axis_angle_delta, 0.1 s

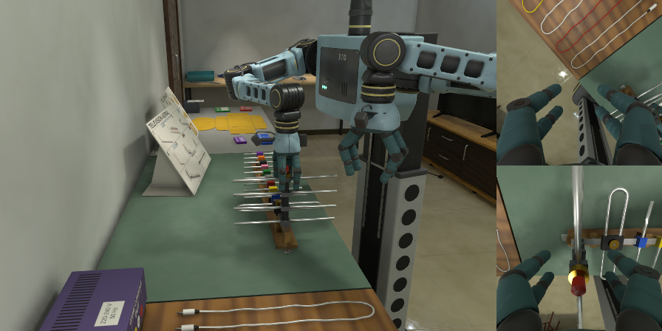R 323 104 186, 0 0 -100, -28 -96 0, 79, tips 19 -48 131, 19 48 131, -19 48 131, -19 -47 131. L 294 409 311, 0 0 -100, 56 -83 0, 50, tips 19 33 131, 19 -33 131, -19 -33 131, -19 33 131. Base. Camera 775 1015 579, -33 -88 -33, -93 36 -1

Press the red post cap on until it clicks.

right position: 0.1 0.0 2.9; rotation: -0.61 0.77 0.16 0.1; gripper: 8.0; thumb: 0.0 0.0 0.0; index: 0.0 0.0 0.0; middle: 0.0 0.0 0.0; ring: 0.0 0.0 0.0
left position: 0.0 0.0 0.0; rotation: 0.91 0.39 0.14 0.1; gripper: 5.0; index: 0.0 0.0 0.0; middle: 0.0 0.0 0.0; ring: 0.0 0.0 0.0
base: 0.0 0.0 0.0
